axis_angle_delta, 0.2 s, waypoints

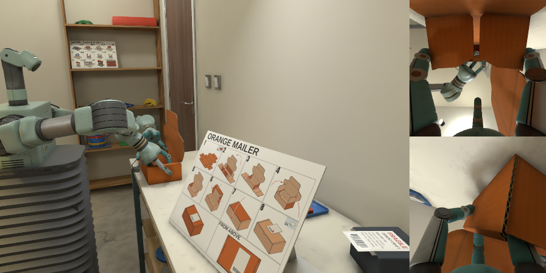R 562 -113 46, 64 3 -77, -3 100 1, 4, tips 0 -14 144, 6 6 140, -5 6 140. L 530 78 94, 5 -94 -35, 85 22 -47, 142, tips 0 88 144, 77 -46 142, -68 -39 147. Base. Camera 408 -1239 451, 26 94 -23, 96 -27 -2

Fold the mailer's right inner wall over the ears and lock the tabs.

right position: -0.1 0.1 -0.5; gripper: 0.6; thumb: 0.0 2.1 -1.3; index: -1.7 -1.2 -1.4; middle: 1.7 -1.3 -1.5
left position: 0.0 -0.1 0.0; rotation: -0.84 -0.10 -0.53 0.2; gripper: 14.0; thumb: 0.0 -0.5 0.2; index: -0.4 0.5 0.3; middle: 0.0 0.0 0.0
base: 0.0 0.0 0.0
